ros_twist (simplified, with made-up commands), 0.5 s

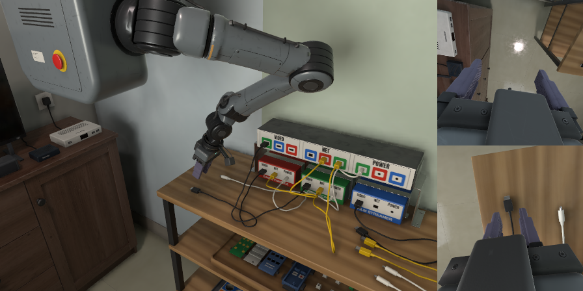R 271 -105 87, -3 41 -91, 100 6 0, 32. L 360 370 359, 0 0 -100, 0 -100 0, 94. Base. Camera -471 -782 704, 69 55 -46, 60 -80 -5

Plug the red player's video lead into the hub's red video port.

right_twist: {linear: {x: -0.015, y: 0.014, z: -0.023}, angular: {x: 0.00, y: 0.00, z: 0.17}}
right_gripper: {position: 0.032}
left_twist: {linear: {x: 0.000, y: 0.000, z: 0.000}, angular: {x: 0.00, y: 0.00, z: 0.00}}
left_gripper: {position: 0.094}
cmd_vel: {linear: {x: 0.000, y: 0.000}, angular: {z: 0.000}}
